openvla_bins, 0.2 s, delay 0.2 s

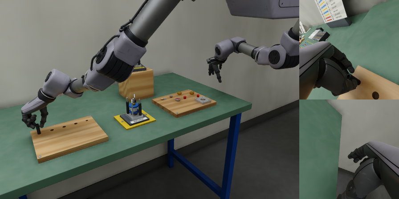R 381 -132 1339, 22 85 48, -17 -45 88, 96, tips 15 -12 123, 26 105 124, 5 106 125, -16 106 122, -40 102 103. L -455 102 941, -4 92 39, 100 3 4, 14, tips 15 -32 124, 22 -62 125, 5 -60 125, -11 -40 66, -27 -38 60. Base. Camera 1365, -3 -92 -40

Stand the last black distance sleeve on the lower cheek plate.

128 128 128 128 128 128 255 128 128 128 128 128 128 128 128 128 128 128 128 128 128 128 128 128 128 128 128 128 21 128 131 128 128 130 128 128 126 127 128 128 128 128 128 128 128 128 128
